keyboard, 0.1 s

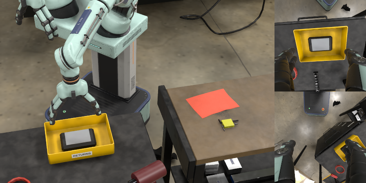R -404 1053 1579, 0 100 0, 85 0 -53, 152, tips 0 -92 177, 15 90 178, -15 90 178. L -225 1243 1264, 0 100 0, 97 0 22, 152, tips 0 90 177, 15 -88 178, -15 -89 178. Camera 1405, 1 66 75, 100 -1 0

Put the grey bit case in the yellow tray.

L> r4
